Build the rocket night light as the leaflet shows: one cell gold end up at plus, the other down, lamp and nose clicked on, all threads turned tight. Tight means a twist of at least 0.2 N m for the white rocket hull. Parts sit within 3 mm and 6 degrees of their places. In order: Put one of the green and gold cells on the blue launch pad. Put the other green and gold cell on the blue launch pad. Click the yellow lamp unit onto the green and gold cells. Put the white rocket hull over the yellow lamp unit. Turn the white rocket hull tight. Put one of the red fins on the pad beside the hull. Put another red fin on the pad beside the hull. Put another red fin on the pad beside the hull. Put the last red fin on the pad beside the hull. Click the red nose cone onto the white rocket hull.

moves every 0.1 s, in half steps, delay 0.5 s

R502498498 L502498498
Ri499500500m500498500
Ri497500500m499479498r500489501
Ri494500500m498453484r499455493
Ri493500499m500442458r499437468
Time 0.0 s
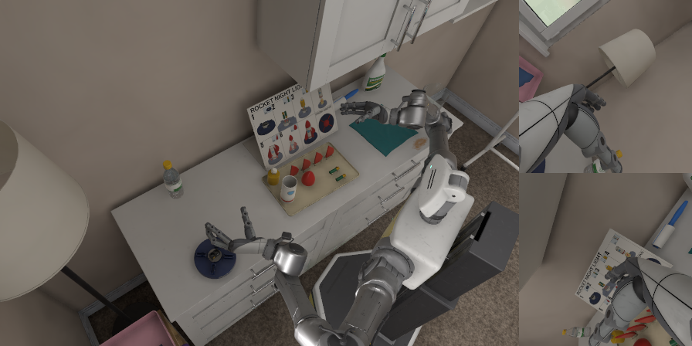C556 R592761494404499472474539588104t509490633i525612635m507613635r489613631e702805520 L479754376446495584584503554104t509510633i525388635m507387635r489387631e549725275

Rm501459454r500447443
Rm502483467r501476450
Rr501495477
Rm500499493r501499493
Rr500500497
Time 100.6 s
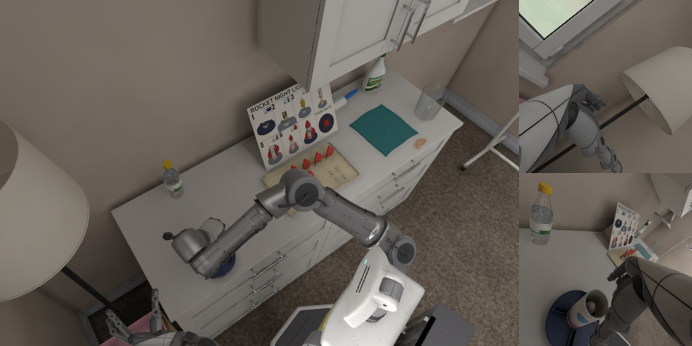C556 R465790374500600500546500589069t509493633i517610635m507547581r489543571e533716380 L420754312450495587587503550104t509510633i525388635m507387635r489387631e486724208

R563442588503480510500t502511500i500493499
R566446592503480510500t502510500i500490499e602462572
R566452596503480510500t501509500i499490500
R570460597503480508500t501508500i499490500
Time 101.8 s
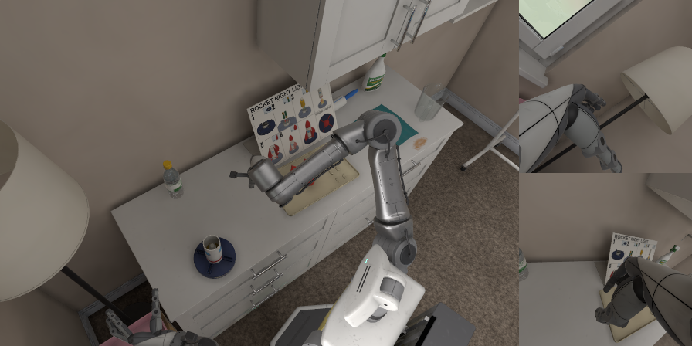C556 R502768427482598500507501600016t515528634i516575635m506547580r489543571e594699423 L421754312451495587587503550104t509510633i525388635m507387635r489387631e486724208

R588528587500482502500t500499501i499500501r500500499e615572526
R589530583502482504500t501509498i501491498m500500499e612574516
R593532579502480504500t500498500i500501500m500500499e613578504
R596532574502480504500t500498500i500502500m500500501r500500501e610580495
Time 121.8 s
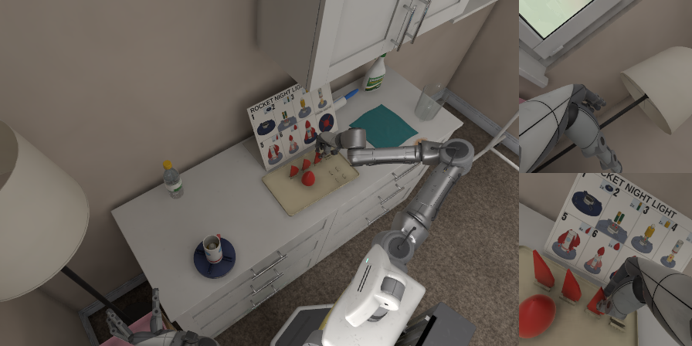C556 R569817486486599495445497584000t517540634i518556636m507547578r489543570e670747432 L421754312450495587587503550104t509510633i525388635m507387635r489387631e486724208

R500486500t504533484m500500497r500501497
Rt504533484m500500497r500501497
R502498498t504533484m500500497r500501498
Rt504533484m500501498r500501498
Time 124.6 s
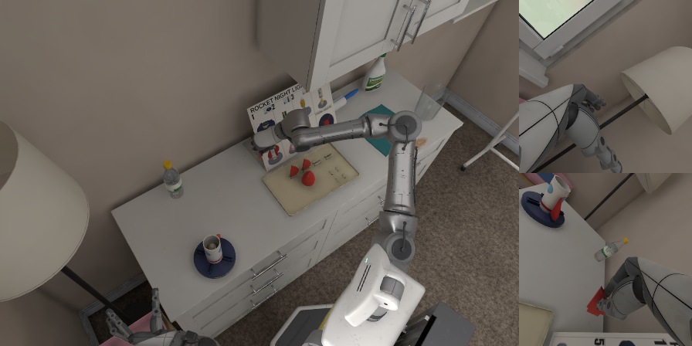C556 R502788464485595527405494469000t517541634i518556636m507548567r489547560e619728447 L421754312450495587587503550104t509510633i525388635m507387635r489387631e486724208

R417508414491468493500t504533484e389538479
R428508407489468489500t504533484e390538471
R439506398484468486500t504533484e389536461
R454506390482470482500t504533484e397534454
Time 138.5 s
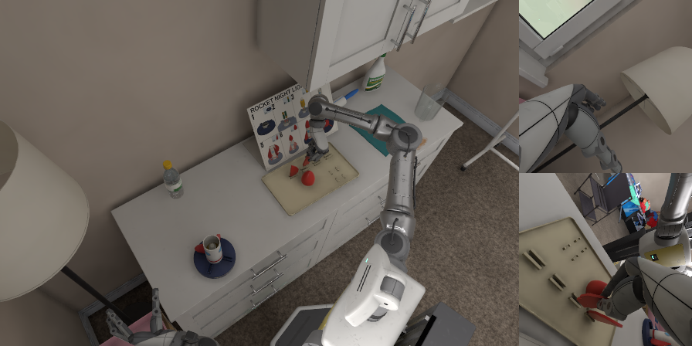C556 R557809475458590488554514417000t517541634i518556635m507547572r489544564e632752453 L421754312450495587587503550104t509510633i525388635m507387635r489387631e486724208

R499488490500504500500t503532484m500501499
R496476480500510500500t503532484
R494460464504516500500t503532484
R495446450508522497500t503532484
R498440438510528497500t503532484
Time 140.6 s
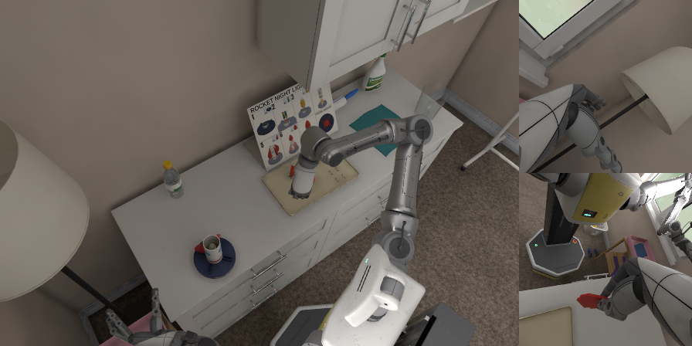C556 R535776408489596526476523406000t517541633i518556635m507549568r489546560e622728446 L421754312450495587587503550104t509510633i525388635m507387635r489387631e486724208

R431512393490528503500t503532484
R431512395490530503500t503532484
R431514395490530505500t503532484e407464441
R431518397491532507500t503532485e412460429
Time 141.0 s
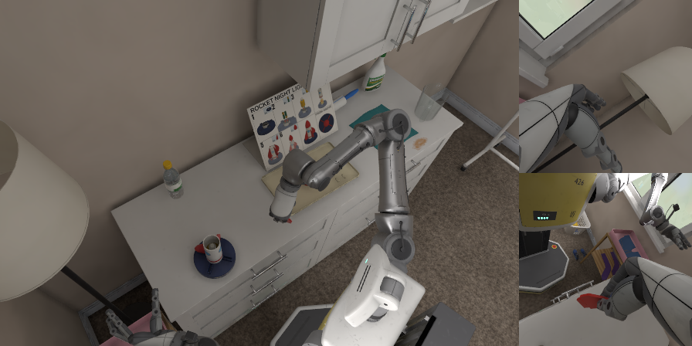C556 R522777388497598522460519410000t517541633i518556635m507549568r489546560e606723444 L421754312450495587587503550104t509510633i525388635m507387635r489387631e486724208

R429520397493534509500t503532485e415460416
R426522403495538511500t503532484e416462406
R421524416499544514500t503532484
R422526442506550517500t503532484
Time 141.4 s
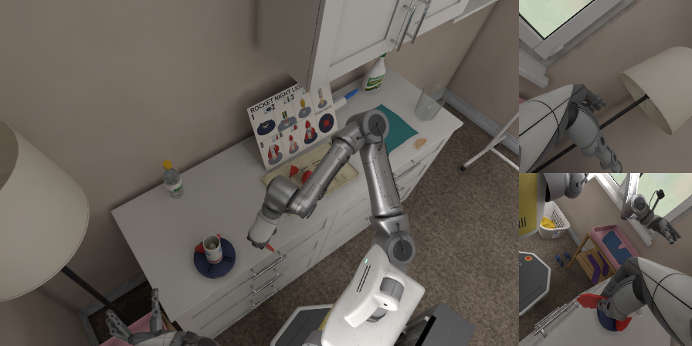C556 R505780362502599515440513421000t517541633i518556635m507549568r489546560e580713432 L420754312450495587587503550104t509510633i525388635m507387635r489387631e487724208

R425526474514554521500t503532484
R431524513522554520500t503532484
R440524544528554519500t503532485
R447524568534554515500t502532485e460500424
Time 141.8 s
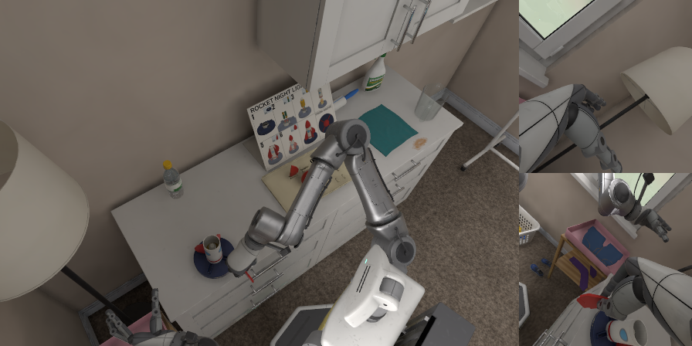C556 R491784343501599511423508436000t517541634i518556635m507549568r489546560e566706417 L421754312450495587587503550104t509510633i525388635m507387635r489387631e487724208

R452528577537552510500t502532485e459504420
R459532569533544507500t502532484e454516424
R465538554526538503500t502532484
R476538537518526502500t502532484
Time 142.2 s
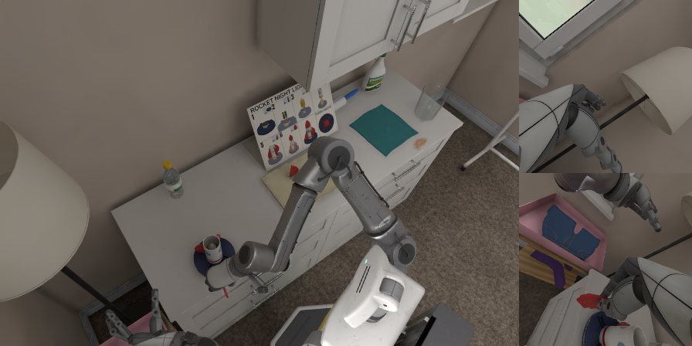C556 R474790337497598522405503470000t517541633i518556635m507549568r489546560e552703398 L421754312450495587587503550104t509510633i525388635m507387635r489387631e486724208

R488534521512516501500t502532484e464538486
R497524514t502532485e473534509
R503516510t502532485e484526516
Rt502532485e491514511
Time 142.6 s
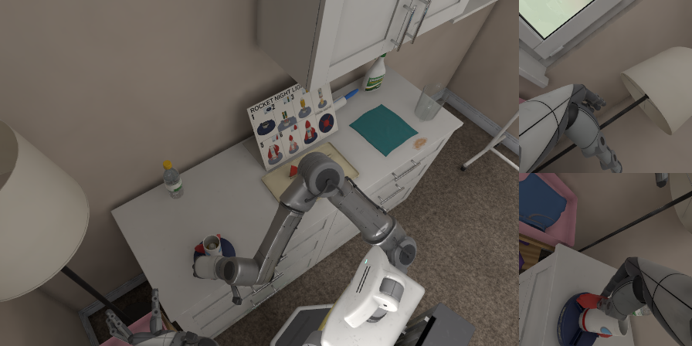C556 R464796353502590544400499507000t517541634i518556635m507549568r489546560e544704383 L421754312450495587587503550104t509510633i525388635m507387635r489387631e487724208

Rt502532485
Rt502532484
Rt502532484
Rt502532484i507467481
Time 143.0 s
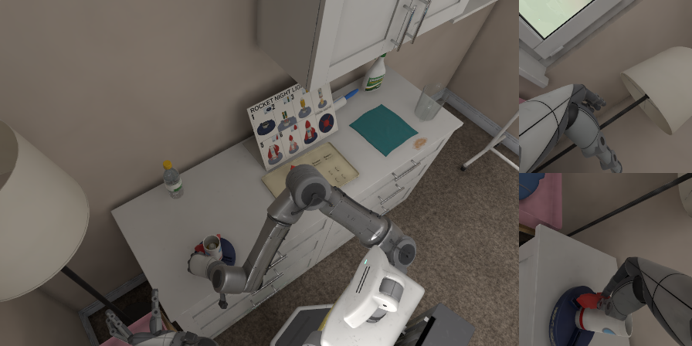C556 R460803358509586551402498521000t517541634i518556635m507549568r489546560e537711379 L420754312450495587587503550104t509510633i525388635m507387635r489387631e486724208

Rt502532485
Rt502532485
R504498502t502532485
Rt502532485
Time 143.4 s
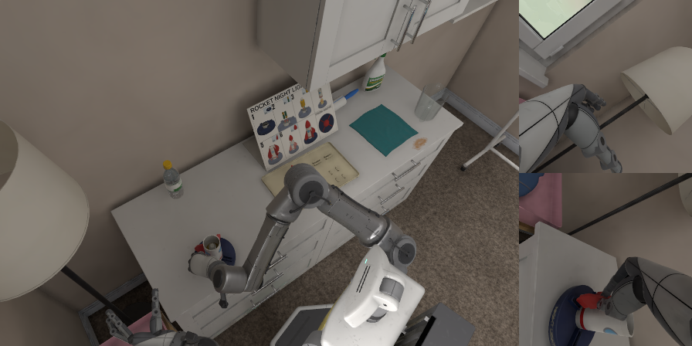C556 R460804359509585551402498520000t517541634i518556635m507549568r489546560e536712381 L421754312450495587587503550104t509510633i525388635m507387635r489387631e486724208

Rt502532484
Rt502532484
Rt502532484
R502500502500500502500t502532485
R502504502500500504500t502532485
R504508504t502532485
R504510504502500502500t502532485
R502510502t502532485
R502508502t502532484
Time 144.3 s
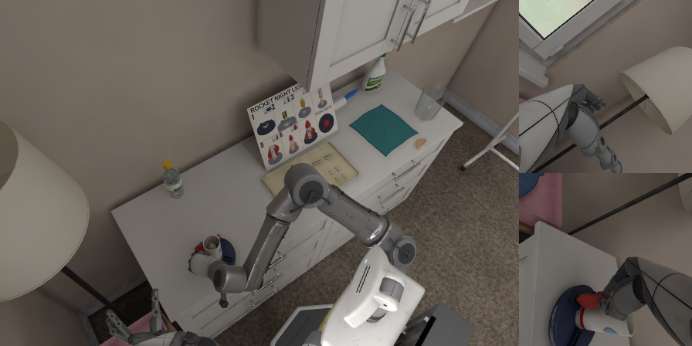C556 R460804359509585551402498520000t517541634i518556635m507549568r489546560e536712381 L421754312450495587587503550104t509510633i525388635m507387635r489387631e486724208

R502506502t502532484
R504504500500500502500t502532484
R502500498t502532485
R502498496t502532485
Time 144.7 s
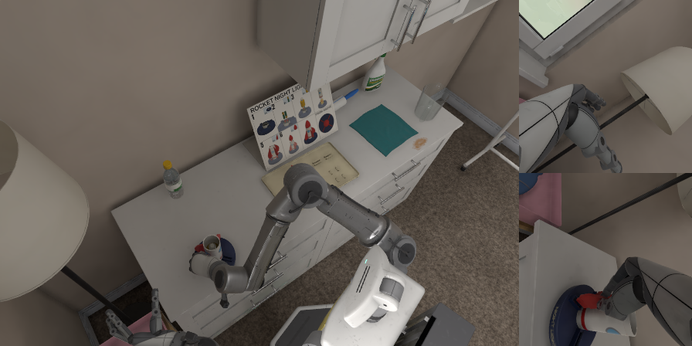C556 R460806360507585552402496520000t517541634i518556635m507549568r489546560e536713381 L421754312450495587587503550104t509510633i525388635m507387635r489387631e486724208

Rt502532485i507466481
R504500500498500500500t502532485
R504502504496500500500t502532485
R505502506492500503500t502532484
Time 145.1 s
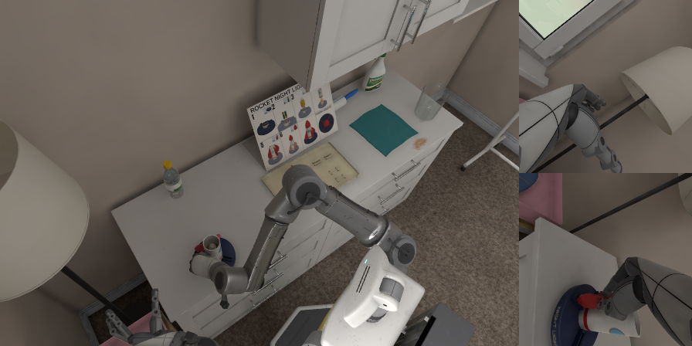C556 R460808360507585552402495520000t517541634i518556635m507549568r489546560e535714381 L421754312450495587587503550104t509510633i525388635m507387635r489387631e486724208

R505504508490500503500t502532484
R505506510488500503500t502532484
R505508510488500503500t502532484
R505506508490500501500t501532484
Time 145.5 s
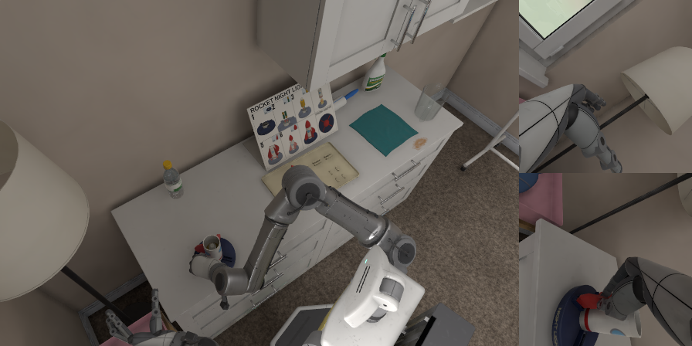C556 R460808359507585551402495520000t517541634i518556635m507549568r489546560e535714382 L421754312450495587587503550104t509510633i525388635m507387635r489387631e486724208

R503506506494500501500t501532484
R502506502t501532484
Rt501532484
Rt501532484
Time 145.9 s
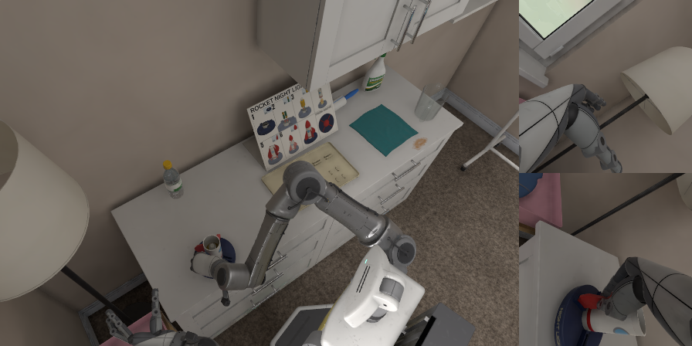C556 R461810360505589546402495521000t517541634i518556636m507549568r489546560e535715386 L421754312450495587587503550104t509510633i525388635m507387635r489387631e486724208

R502498502t501532484
Rt501532484i507466480
Rt501532484
Rt501532484
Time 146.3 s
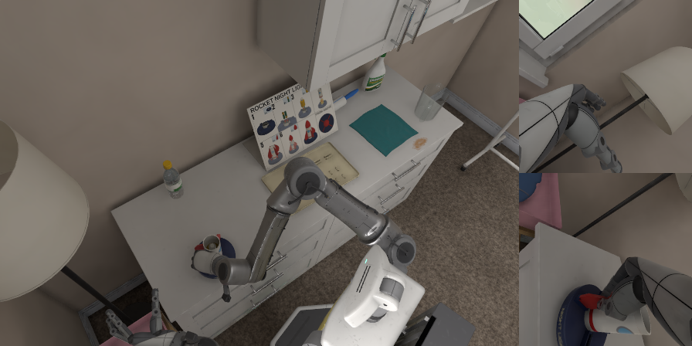C556 R461811361504591542402495521000t517541633i518556636m507549568r489546560e536716390 L421754312450495587587503550104t509510633i525388635m507387635r489387631e486724208

Rt501532484
Rt501532484
R502500500500502500500t500519493i503480491
R502500500500504500500t500502499i500498499
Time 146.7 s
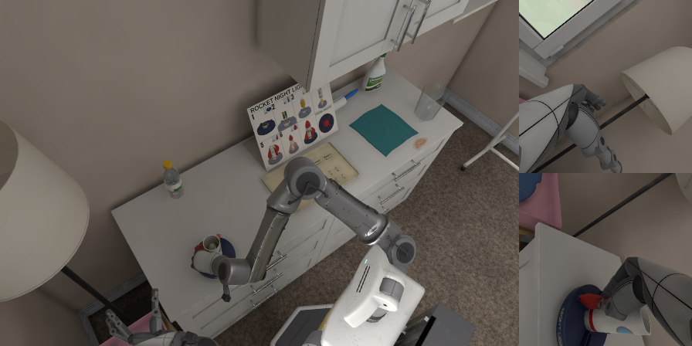C556 R461811361504591542402495521000t517541633i518556636m507549568r489546560e536716390 L420754312450495587587503550104t509510633i525388635m507387635r489387631e486724208

R504500500500504500500t500499500i499500500
Ri498500500
Rt500499500i500500499
Ri500500499
Rt500496499i500504499
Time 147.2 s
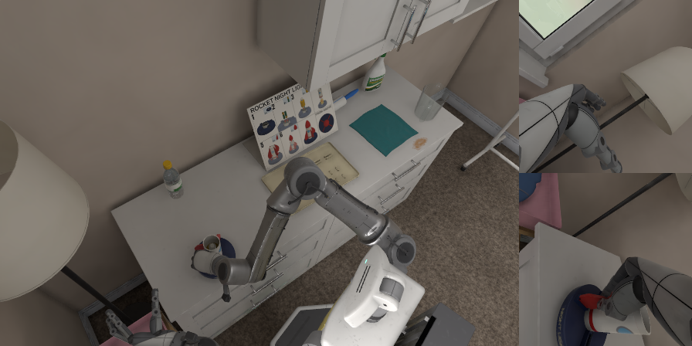C556 R461811361505591542403495522000t517541634i519557636m507549568r489546560e536716390 L421754312450495587587503550104t509510633i525388635m507387635r489387631e486724208

Rt499492500i499511499m500499505r500498505
Rt498491500i498512499m500499504
Rt499495501i499508501m500499508r500499507
Rt500500501i499502501m500500505r500499506
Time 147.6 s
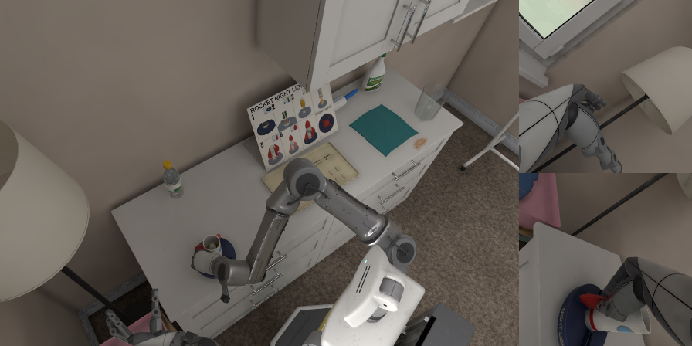C556 R461811361505591542403495523000t517538634i518558636m507549568r489546560e536716389 L421754312450495587587503550104t509510633i525388635m507387635r489387631e486724208

R502494500t500501501i500500501m500499507r500499506
R502486498t500501500
R501476494
R503462488m499500502
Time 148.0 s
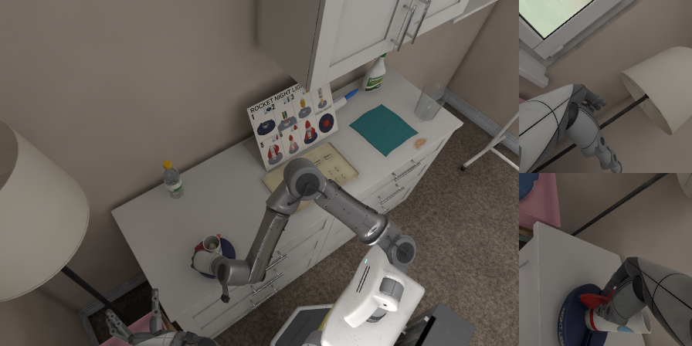C556 R461811361505591542403495523010t515532634i517567634m507548571r489545564e536716389 L421754312450495587587503550104t509510633i525388635m507387635r489387631e486724208

R503450488498502500500
R507442493498502502500
R513438505496502504500e531466507
R520430518493504507500
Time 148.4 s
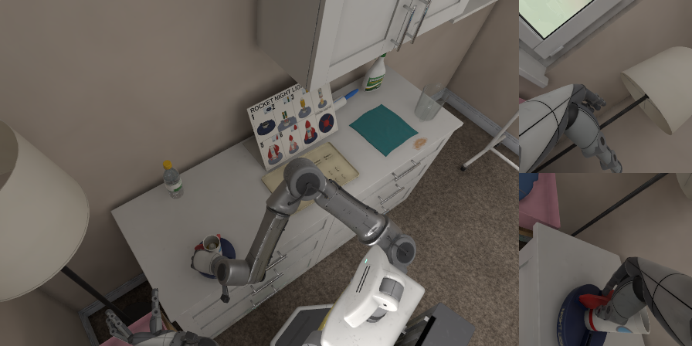C556 R461809361505591542403495523011t515531634i516570636m507547579r489543571e536715389 L421754312450495587587503550104t509510633i525388635m507387635r489387631e486724208

R528422535489506509500
R534416553485508514500
R537412569482508516500e586468575
R545416582480508516500e599476584
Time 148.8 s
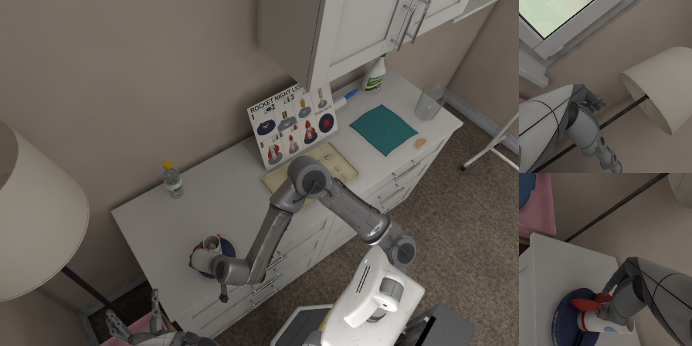C556 R461800359505591541403495524011t515531634i517571636m506546580r489543571e539711388 L421754312450495587587503550104t509510633i525388635m507387635r489387631e486724208

R550428595480510516500e604490590
R555448605481510514500e606506590
R560468610483512510500e603518584
R564484614483514506500e600526576
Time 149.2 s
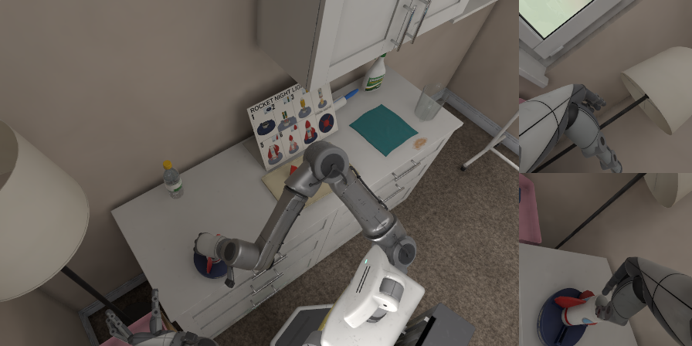C556 R466785366500594534405489529011t515531634i517571636m506546580r489543571e552703398 L421754312451495587587503550104t509510633i525388635m507387635r489387631e486724208

R564498614484514504500e598532568
R566510614484516502500e593538559
R568518612484516500500e590542551
R570524609486516499500e589542545
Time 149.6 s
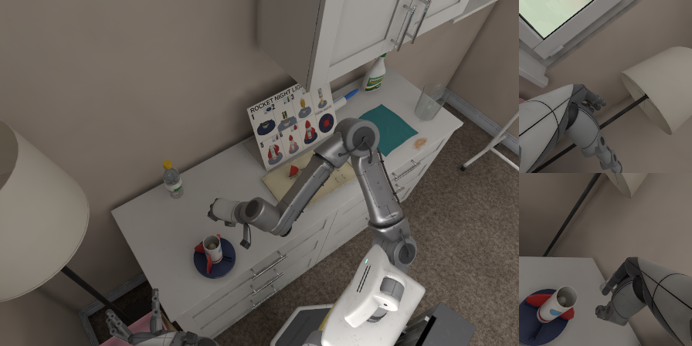C556 R477769388489598518409482538011t515531634i517571636m506546580r489543571e581701421 L421754312451495587587503550104t509510633i525388635m507387635r489387631e486724208

R571528607486516499500e588544537
R575532605486518501500e587546529
R579536600486518501500e589548523
R582538594488518501500e588550517
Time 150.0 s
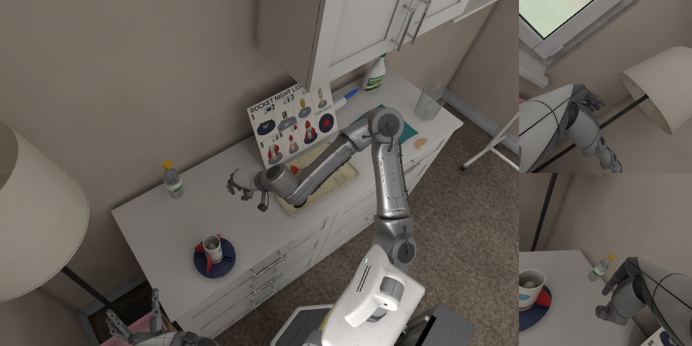C556 R488769409487599508414485548011t515531634i517571636m506546580r489543571e597707432 L421754312451495587587503550104t509510633i525388635m507387635r489387631e487724208

R588542589488520503500e590552511
R591542583488520505500e593552502
R596546576488520505500e594554494
R598550570489520507500e593556488
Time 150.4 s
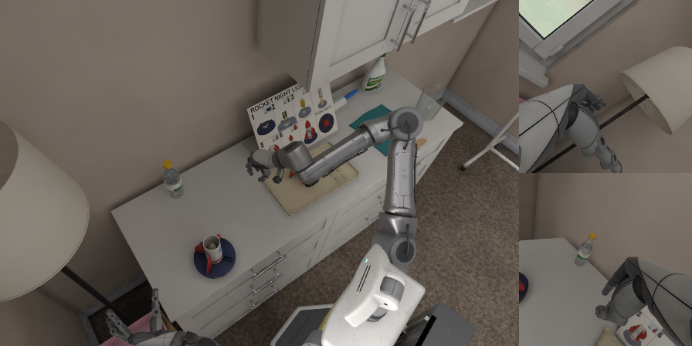C556 R503775431487599498420490560011t515531634i517571636m506546580r489543571e617717440 L421754312451495587587503550104t509510633i525388635m507387635r489387631e486724208

R593556567491520509500
R585560562493520509500
R567556549493516507500
R544542534495510507500
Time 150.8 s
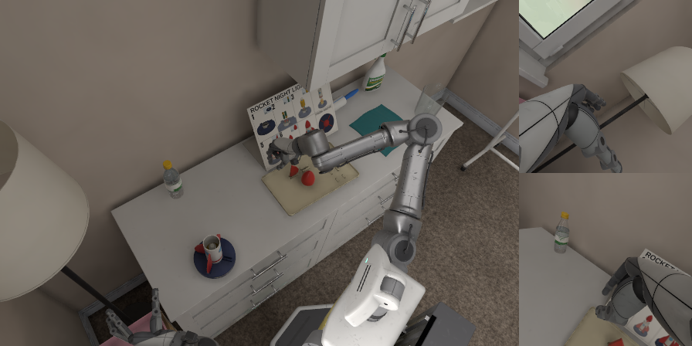C556 R521784451483598491430495571011t515531634i517571636m506546580r489543571e638728442 L421754312451495587587503550104t509510633i525388635m507387635r489387631e486724208

R522526518498506504500
R509512507
R504502500
hold
